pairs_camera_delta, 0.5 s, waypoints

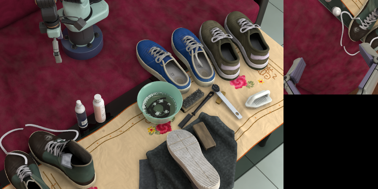R -247 -137 1335, 4 59 81, 7 80 -59, 85. Camera 1412, 0 -56 -83

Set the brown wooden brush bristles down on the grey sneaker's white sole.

position x=+184 y=+46 z=+30 rotation rx=-18.5 ry=+27.8 rz=+10.9 grip=-31
